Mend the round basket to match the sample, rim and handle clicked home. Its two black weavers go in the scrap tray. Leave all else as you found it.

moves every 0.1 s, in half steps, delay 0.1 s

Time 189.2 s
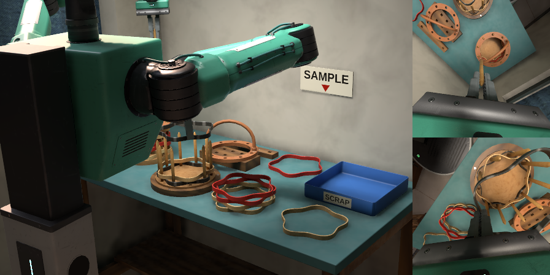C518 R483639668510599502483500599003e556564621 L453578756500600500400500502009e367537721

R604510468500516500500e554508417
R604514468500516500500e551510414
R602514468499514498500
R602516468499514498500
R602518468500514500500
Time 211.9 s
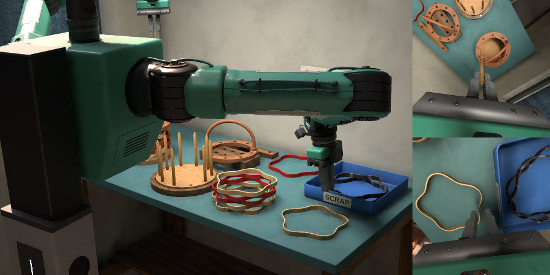C518 R576668619509599493565499576020e577578534 L453578756500600500400500502009e367537721

R448520418501474502500
R450520417500474500500
R450520417498474501500
R455516423498478501500
R462514436500482500500
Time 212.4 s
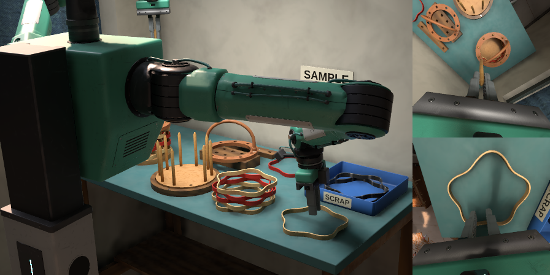C518 R564674598510599495546500589020e571580517 L453578756500600500400500502009e367537721

R473510455500486500500
R485504480
hold
hold
hold
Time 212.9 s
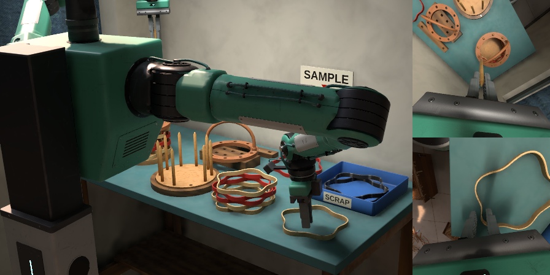C518 R558676589510599496537500593020e566580508 L453578756500600500400500502009e367537721

hold
hold
R499498498
hold
R499498498
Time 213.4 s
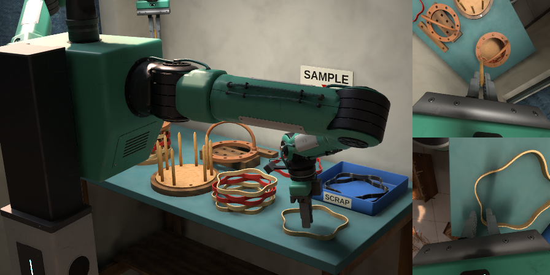C518 R559676589510599496537500593020e566580508 L453578756500600500400500502009e367537721

hold
hold
R497508499
R496518500
R496522500
R496524502
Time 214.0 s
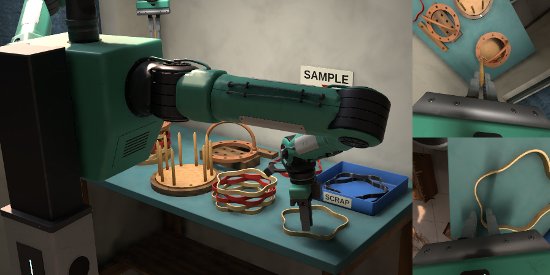C518 R558679589510599496538500593020e567580509 L453578756500600500400500502009e367537721

R497522499
R497520499
hold
R497502499
hold
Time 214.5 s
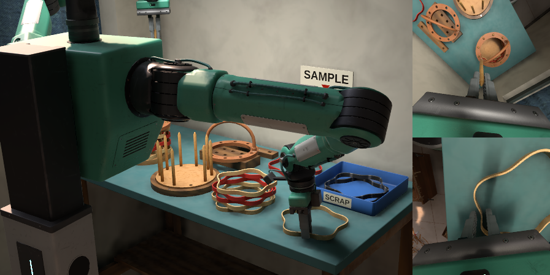C518 R558684589510599496538500593020e569581512 L453578756500600500400500502009e367537721

R497498499500500500480
hold
hold
hold
R499482498
